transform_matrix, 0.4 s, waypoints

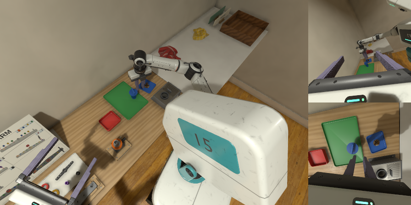R 513 -344 138, 5 0 -100, -50 -87 -2, 28. L 420 163 435, 15 -99 -7, -94 -12 -32, 128. Base. Camera 155 143 961, 23 -46 -86, -86 -51 4
right matrix: 0.864 -0.501 0.045 0.513 -0.501 -0.865 -0.005 -0.344 0.042 -0.019 -0.999 0.138; gripper: 0.028
left matrix: -0.312 -0.938 0.153 0.420 -0.116 -0.123 -0.986 0.163 0.943 -0.325 -0.071 0.435; gripper: 0.128
base: 0.000 0.000 0.000

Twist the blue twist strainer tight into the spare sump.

right matrix: 0.842 -0.539 0.009 0.557 -0.539 -0.843 -0.002 -0.323 0.009 -0.004 -1.000 0.125
left matrix: -0.312 -0.938 0.152 0.420 -0.115 -0.122 -0.986 0.163 0.943 -0.325 -0.070 0.435
